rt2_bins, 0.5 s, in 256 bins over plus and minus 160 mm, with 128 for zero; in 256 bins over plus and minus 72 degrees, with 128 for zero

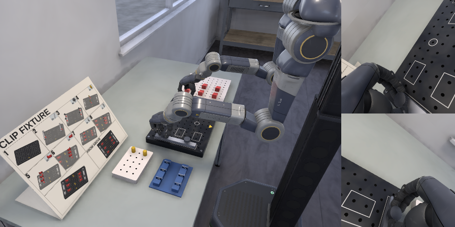R 486 -66 35, -1 0 -100, 99 -14 -1, 18, tips 15 30 124, 24 63 125, 6 62 124, -10 42 56, -22 42 51. L 488 236 34, 0 1 -100, -89 46 1, 18, tips 14 -30 124, 24 -64 125, 6 -63 124, -10 -42 56, -22 -42 51. Base. Camera 196 962 709, 28 -76 -59, -94 -35 1

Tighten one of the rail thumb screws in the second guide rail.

0 127 129 128 128 127 25 248 128 128 128 128 128 128 128 128 128 128 128 128 128 128 128 129 127 128 128 128 26 247 128 128 128 128 128 128 128 128 128 128 128 128 128 128 128 128 128 128
